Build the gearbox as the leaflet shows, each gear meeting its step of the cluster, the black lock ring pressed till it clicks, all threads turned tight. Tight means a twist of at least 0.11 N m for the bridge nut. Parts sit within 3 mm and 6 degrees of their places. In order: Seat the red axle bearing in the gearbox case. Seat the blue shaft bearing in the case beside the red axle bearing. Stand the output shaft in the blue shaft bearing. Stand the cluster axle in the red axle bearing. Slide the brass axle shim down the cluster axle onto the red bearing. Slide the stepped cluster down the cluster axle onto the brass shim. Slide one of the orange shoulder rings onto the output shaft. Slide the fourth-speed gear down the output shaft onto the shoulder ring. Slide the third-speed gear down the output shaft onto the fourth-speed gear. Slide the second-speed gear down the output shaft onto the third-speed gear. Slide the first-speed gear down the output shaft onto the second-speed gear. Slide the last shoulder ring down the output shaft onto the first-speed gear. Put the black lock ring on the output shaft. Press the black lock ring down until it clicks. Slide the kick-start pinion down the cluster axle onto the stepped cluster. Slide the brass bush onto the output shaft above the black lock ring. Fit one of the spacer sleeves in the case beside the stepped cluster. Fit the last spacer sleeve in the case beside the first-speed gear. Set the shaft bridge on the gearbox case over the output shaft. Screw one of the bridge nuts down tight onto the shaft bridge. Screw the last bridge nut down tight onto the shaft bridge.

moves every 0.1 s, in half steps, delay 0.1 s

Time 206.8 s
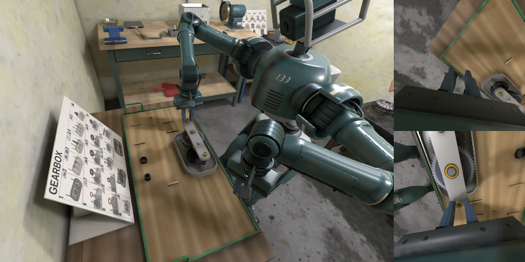C542 R501637416499600500408499462022e498560487 L542620318501600500424500565026e610573289

R501502498500384500500
R500500500500382500500e497510501
R500500500500380500500
R500500500500382500500
R500500500500380500500
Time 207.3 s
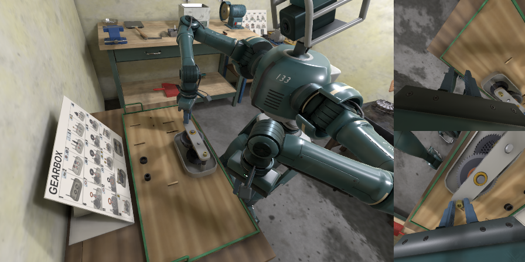C542 R501637416499600500482500402022e497563488 L542619318501600500424500565026e610573289

R499500502500380500500e499508502
R500500500500380500500
R500500500500382500500
R500500500500380500500e498508504
R500500500500382500500
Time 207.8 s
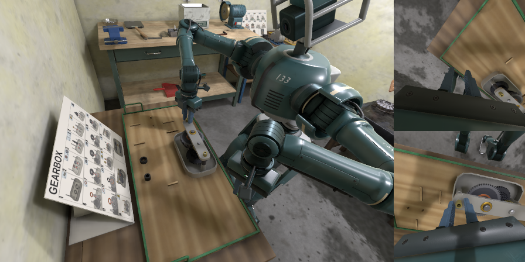C542 R501637416499600501579501438022e497567489 L542620318501600500424500565026e610573289

R500500500500380500500
R500500500500380500500
R500500500500382500500e499506502
R500500500500382500500
R500500500500380500500
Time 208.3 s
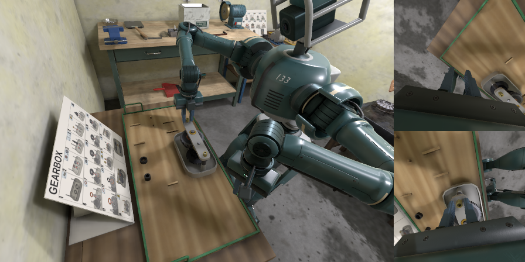C542 R501637416499600501591501541022e496569489 L542620318501600500424500565026e610573289

R500500500500380500500e499506502
R500500500500380500500
R500500500500380500500
R500502500501382498500
R500500500500380500500e499506497
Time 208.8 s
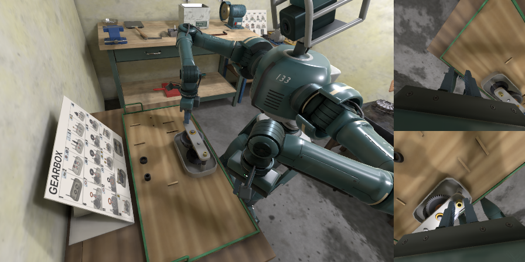C542 R501637416499600500506500600022e496571490 L542620318501600500424500565026e610573289

R500500500500382500500
R500500500500390500478
R500500500500432500500
hold
hold
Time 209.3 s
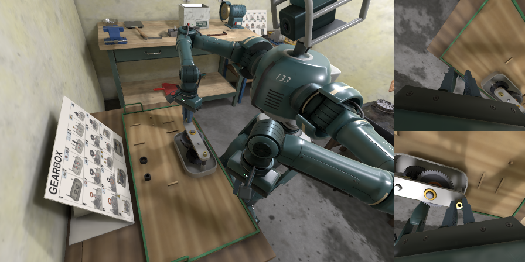C542 R501637416499600500423499563014e496573490 L542620318501600500424500565026e610573289

R500500500500512500500
R500500500500554500500e502488496
R500500500500596500500
R500500500500616500500
R500500500500620500500
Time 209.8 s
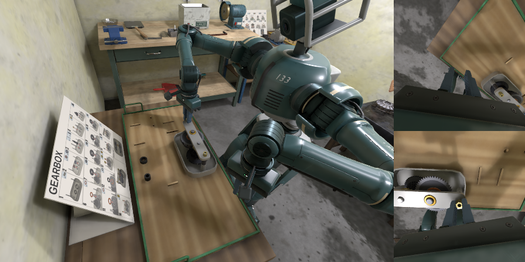C542 R501637416499600500459499591013e496572490 L542620318501600500424500565026e610573289

R500500500500618500500e502488496
R500500500500618500500
R500500500500618500500
R500500500500620500500
R500500500500620500500
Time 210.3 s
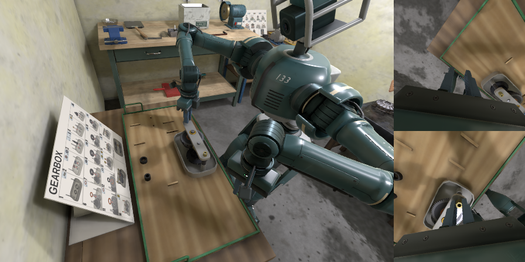C542 R501637416499600500552500585013e496570489 L542620318501600500424500565026e610573289

R500500500500614500500e502488496
R500500500500584500500
R500500500500556500500
R500500500500542500500
R500500500500540500500
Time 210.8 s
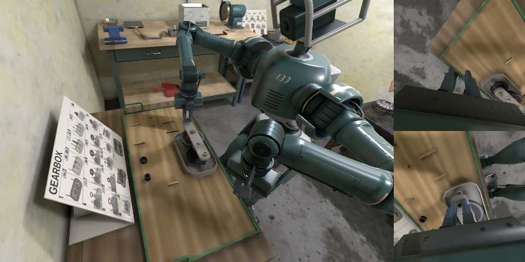C542 R501637416499600500599501517013e496568489 L542620318501600500424500565026e610573289

R500500500500540500500
R500500500500546500500
R500500500500574500500
R500500500500602500500e503486499
R500500500500616500500
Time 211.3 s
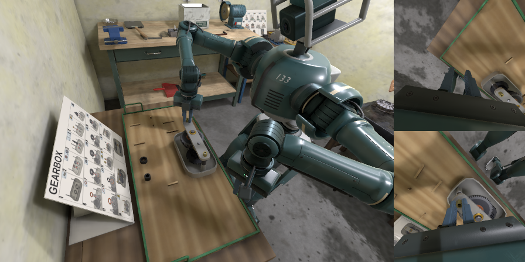C542 R501637416499600500592501461013e497567489 L542620318501600500424500565026e610573289

R500500500500620500500
R500500500500620500500
R500500500500618500500e503486499
R500500500500620500500
R500500500500618500500
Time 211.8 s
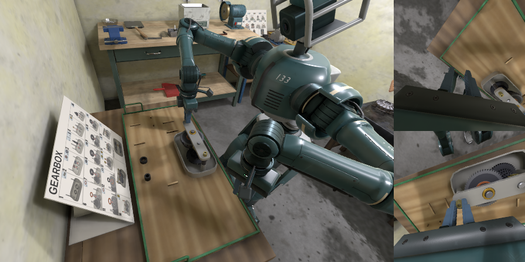C542 R501637416499600500518501402013e497565488 L542620318501600500424500565026e610573289

R500500500500620500500
R500500500500620500500e504484496
R500500500500620500500
R501500498500608500500
R501500498500566500500
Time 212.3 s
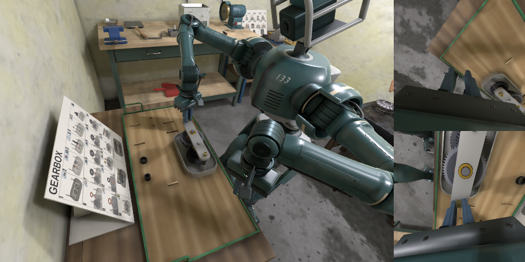C542 R501637416499600500421500438013e498561487 L542620318501600500424500565026e610573289

hold
hold
R500500500500500500510
R500500500500500500509
hold
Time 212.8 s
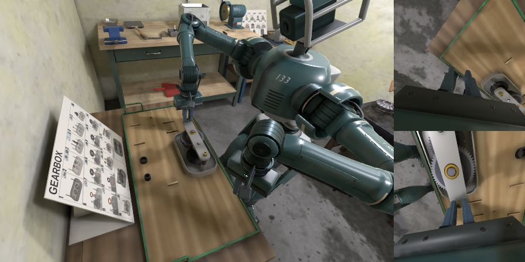C542 R501637416499600500407500464016e498561487 L542620319501600500424500565026e610573289

hold
R500500500500498500500
R500500500500468500500
R500500500500422500500
R500500500500392500500e497508501
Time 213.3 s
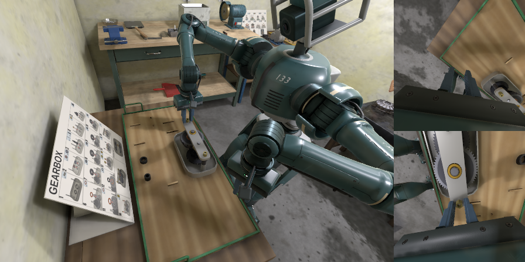C542 R501637416499600500414500449022e498561487 L542620318501600500424500565026e610573289

R500500500500384500500
R500500500500382500500
R500502500500380500500
R500500500500380500500e498508504
R500500500500380500500
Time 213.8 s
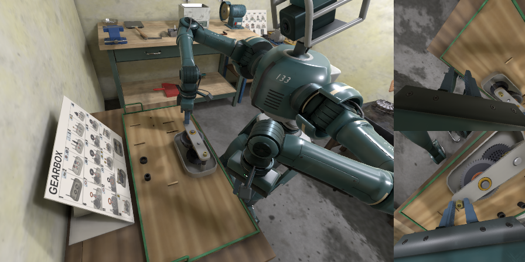C542 R501637416499600501503501400022e497564488 L542620318501600500424500565026e610573289

R500500500500378500500
R500500500500380500500
R500500500500382500500e499506502
R500500500500380500500
R500500500500380500500
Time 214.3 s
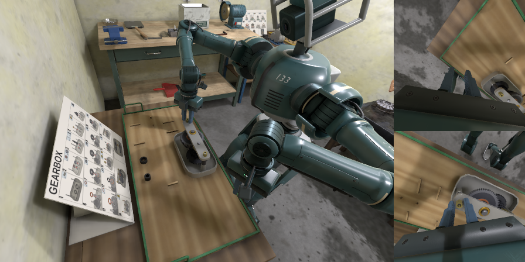C542 R501637416499600501590501457022e497567489 L542620318501600500424500565026e610573289

R500500500500380500500
R500500500500382500500e499506502
R500500500500382500500
R500500500500380500500
R500500500500380500500e499506502
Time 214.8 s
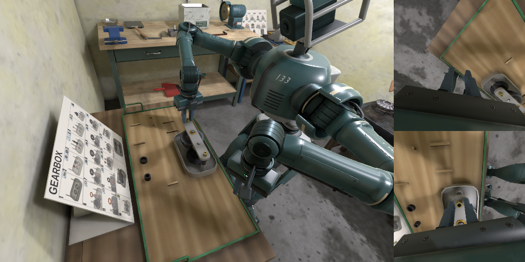C542 R501637416499600500573501568022e496570489 L542620318501600500424500565026e610573289

R500500500500380500500
R500500500500382500500
R500500500501380498500
R500500500500380500500e500500500
R500500500500380500500
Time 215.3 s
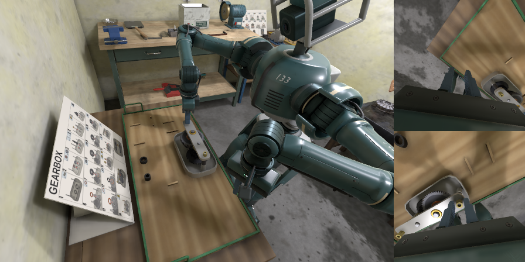C542 R501637416500600500483500599022e496572490 L542620318501600500424500565026e610573289

R500500500500382500478
R500500500500410500500
R500500500500456500500
hold
hold
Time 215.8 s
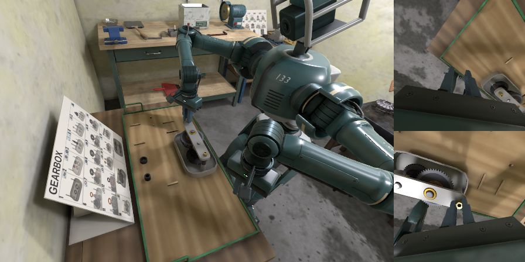C542 R501637416499600500422499562013e496573490 L542620318501600500424500565026e610573289

R500500500500532500500
R500500500500578500500
R500500500500608500500e502488496
R500500500500616500500
R500500500500618500500
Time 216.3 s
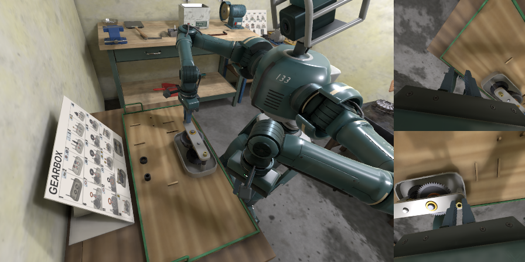C542 R501637416499600500468500595013e496572490 L542620318501600500424500565026e610573289

R500500500500622500500
R500500500500620500500e502490496
R500500500500620500500
R500500500500618500500
R500500500500620500500
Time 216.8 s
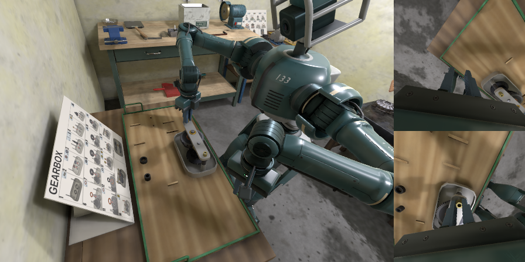C542 R501637416499600500577501564013e496570489 L542620318501600500424500565026e610573289

R500500500500622500500e502488496
R500500500500620500500
R500500500500618500500
R500500500500618500500
R500500500500620500500e502486496
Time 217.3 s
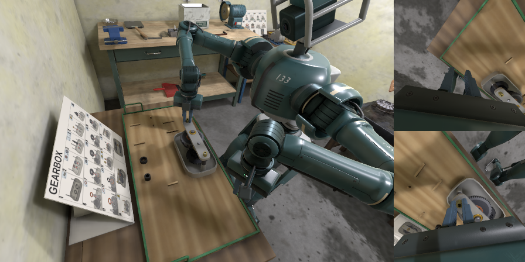C542 R501637416499600500596501472013e497568489 L542620318501600500424500565026e610573289

R500500500500620500500
R500500500500620500500
R500500500500620500500
R500500500500618500500e504486497
R500502500500620500500
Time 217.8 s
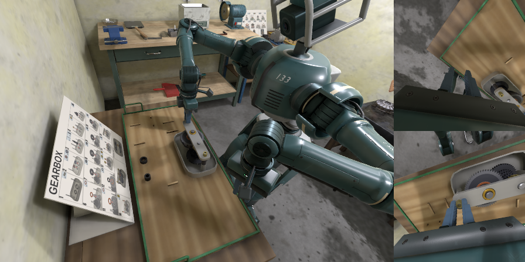C542 R501637416499600500519501402013e497566488 L542620318501600500424500565026e610573289

R500502500500620500500
R500502500500618500500
R500502500500618500500e504484497
R500502500500620500500
R500502500500590500500
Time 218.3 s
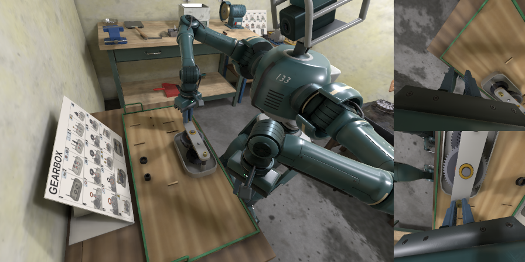C542 R501637416499600500422500438013e498562488 L542619318501600500424500565026e610573289

R500502500500542500500
hold
hold
R500500500500500500510
R500500500500500500509
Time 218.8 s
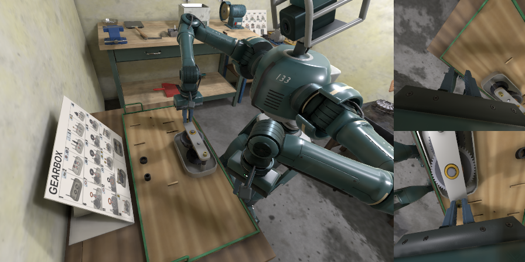C542 R501637416499600500407499464015e498561487 L542620318501600500424500565026e610573289

hold
R500500500500468500500
R500500500500422500500
R500500500500392500500e497510501
R500500500500382500500
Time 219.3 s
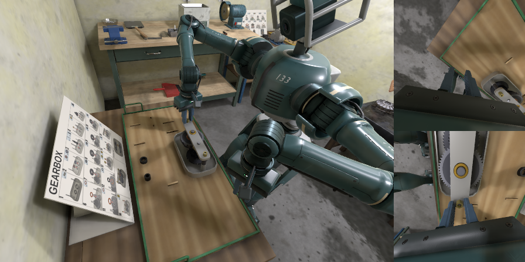C542 R501637416499600501426500433022e498562487 L542620318501600500424500565026e610573289

R500500500500382500500
R500500500500380500500
R500500500500380500500e498508504
R500500500500380500500
R500500500500382500500
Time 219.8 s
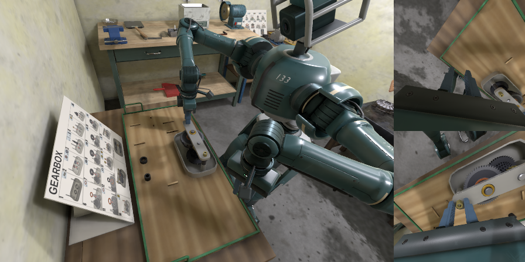C542 R501637416499600501525501403022e497565488 L542620318501600500424500565026e610573289

R500500500500380500500e498508504
R500500500500380500500
R500500500500382500500
R500502500500380500500
R500500500500382500500e499506502
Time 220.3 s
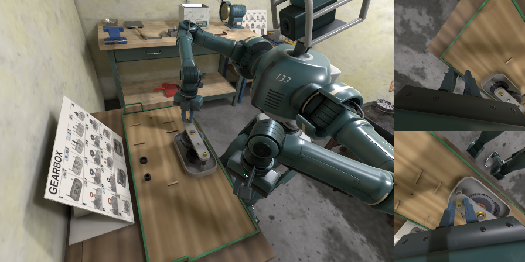C542 R501637416499600501598501478022e496568489 L542620318501600500424500565026e610573289

R500500500500382500500
R500500500500382500500
R500500500500382500500e499508502
R500500500500380500500
R500500500500382500500
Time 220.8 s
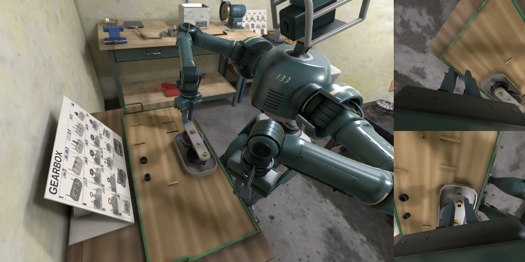C542 R501637416499600500565501576022e496570489 L542620318501600500424500565026e610573289

R500500500501380498500e499504502
R500500500500380500500
R500500500500380500500
R500500500500380500500
R498500499500382500478e499504497
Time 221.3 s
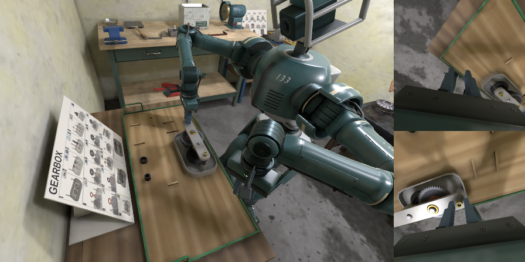C542 R501637416499600500463500593022e496572490 L542620318501600500424500565026e610573289

R500500500500412500500
R500500500500456500500
hold
hold
R500500500500532500500
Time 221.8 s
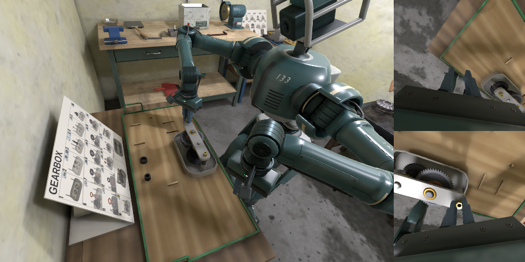C542 R501637416499600500421499562013e496573490 L542620318501600500424500565026e610573289

R500500500500578500500
R500500500500608500500e502488496
R500500500500616500500
R500500500500620500500
R500500500500620500500
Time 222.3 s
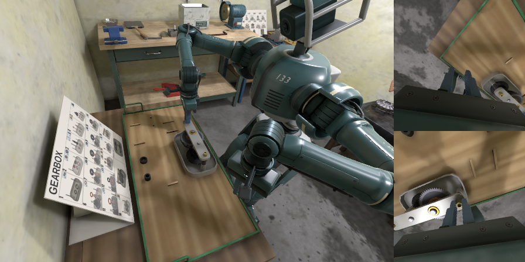C542 R501637416499600500489500599013e496572490 L542620318501600500424500565026e610573289

R500500500500618500500
R500500500500618500500e502488496
R500500500500620500500
R500500500500618500500
R500500500500620500500
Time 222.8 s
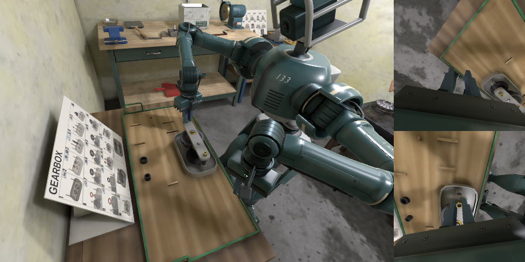C542 R501637416499600500583501556013e496570489 L542620318501600500424500565026e610573289

R500500500500620500500e502488496
R500500500500620500500
R500500500500620500500
R500500500500620500500
R500500500500618500500e502490496
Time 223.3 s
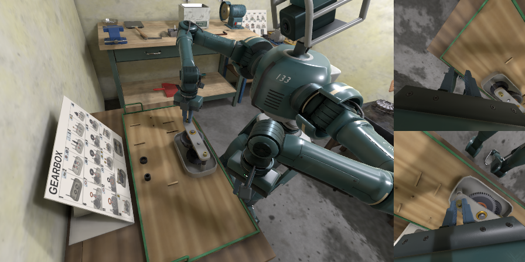C542 R501637416499600500583501444013e496568489 L542620318501600500424500565026e610573289

R500500500500620500500
R500500500500620500500
R500500500500600500500e503488495
R500500500500572500500
R500500500500552500500
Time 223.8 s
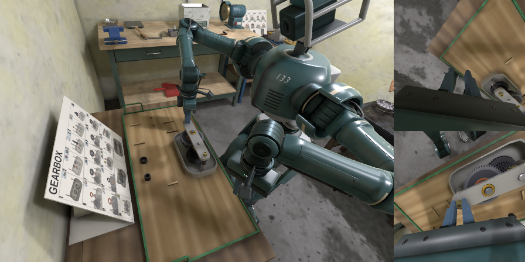C542 R501637416499600501509501400013e497565488 L542620318501600500424500565026e610573289

R500500500500548500500
R500500500500546500500
R500500500500546500500
R500500500500534500500
R500500500500516500500
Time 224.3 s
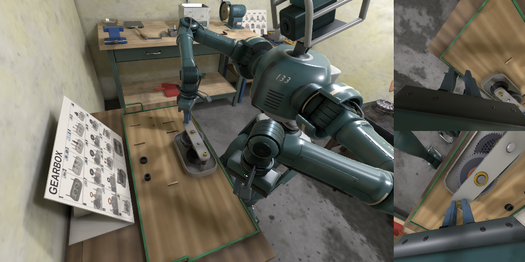C542 R501637416499600501468500405013e497564488 L542620318501600500424500565026e610573289

hold
hold
R500500500500502500512
hold
hold
hold
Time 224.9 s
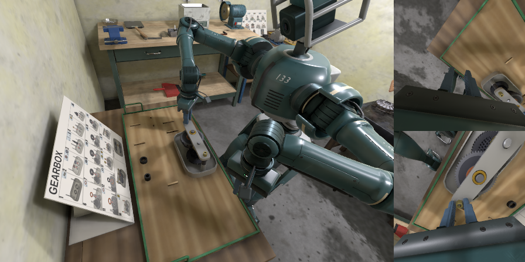C542 R501637416499600501464500407025e497564488 L542620318501600500424500565026e610573289

R500496500
R499484502
R497466510500498500500
R491448527
R483440543e521476551
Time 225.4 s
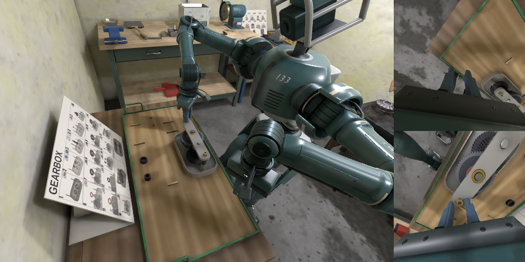C542 R501633418499600501465500406025e499562491 L542620318501600500424500565026e610573289

R479442556e527480563
R478452558e527488563
R481464551
R487478536
R494490517
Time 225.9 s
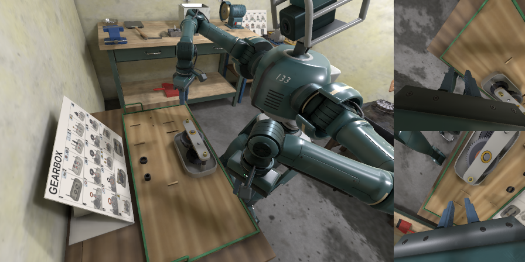C542 R496620430499600500465500406025e504559504 L542619319501600500424500565026e610573289

R497498505500500500500
hold
hold
hold
hold
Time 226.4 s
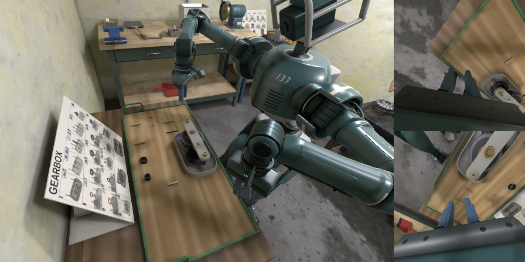C542 R495619433499600500465500406025e505559506 L542620318501600500424500565026e610573289

hold
hold
hold
hold
hold
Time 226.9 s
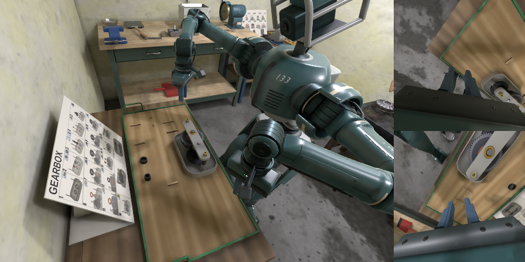C542 R495619433499600500465500406025e505559506 L542620318501600500424500565026e610573289

done
